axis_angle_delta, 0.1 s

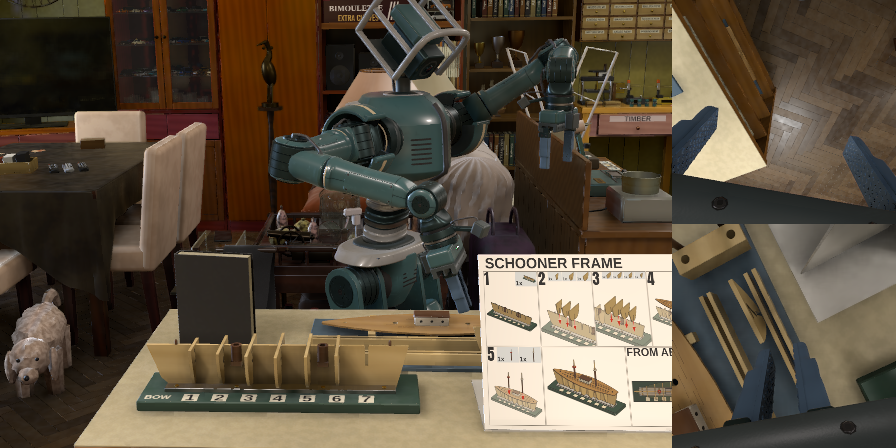R 493 -449 134, 32 14 -94, 39 -92 0, 18. L 405 101 318, 0 0 -100, 0 100 0, 110. Base. Camera 1262 -1717 667, -63 74 -25, 76 65 -2

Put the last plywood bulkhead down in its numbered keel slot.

right position: 1.3 2.4 -0.3; rotation: 0.03 -0.02 1.00 8.6
left position: 0.0 0.0 0.0
